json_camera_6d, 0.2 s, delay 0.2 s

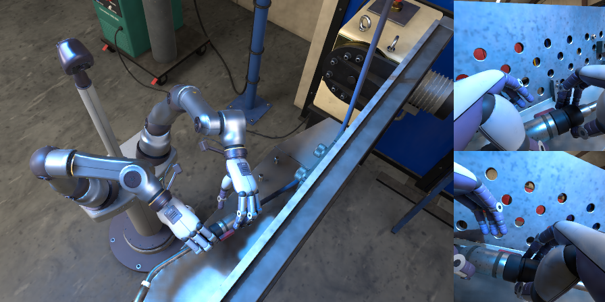R -50 230 927, 51 57 64, 48 43 -76, 37, tips 17 23 137, 25 77 138, 6 78 138, -14 72 133. L 10 172 935, -25 89 37, -56 -45 70, 71, tips 17 -7 137, 27 -95 138, 6 -96 138, -16 -97 134. Camera 2182, 3 -54 -84
{"right": {"position": [-0.050, 0.230, 0.927], "rotation": [0.711, -0.701, 0.057, 0.483, 0.429, -0.763], "gripper": 0.037, "thumb": [0.017, 0.023, 0.137], "index": [0.025, 0.077, 0.138], "middle": [0.006, 0.078, 0.138], "ring": [-0.014, 0.072, 0.133]}, "left": {"position": [0.010, 0.172, 0.935], "rotation": [-0.788, 0.028, -0.614, -0.560, -0.445, 0.699], "gripper": 0.071, "thumb": [0.017, -0.007, 0.137], "index": [0.027, -0.095, 0.138], "middle": [0.006, -0.096, 0.138], "ring": [-0.016, -0.097, 0.134]}}

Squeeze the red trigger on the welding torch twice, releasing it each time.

{"right": {"position": [-0.051, 0.228, 0.926], "rotation": [0.711, -0.701, 0.056, 0.481, 0.427, -0.766], "gripper": 0.023, "thumb": [0.020, 0.051, 0.130], "index": [0.024, 0.060, 0.133], "middle": [0.005, 0.069, 0.135], "ring": [-0.014, 0.073, 0.134]}, "left": {"position": [-0.003, 0.207, 0.948], "rotation": [-0.775, 0.041, -0.631, -0.574, -0.464, 0.675], "gripper": 0.071, "thumb": [0.017, -0.007, 0.137], "index": [0.026, -0.095, 0.138], "middle": [0.005, -0.096, 0.138], "ring": [-0.016, -0.097, 0.134]}}
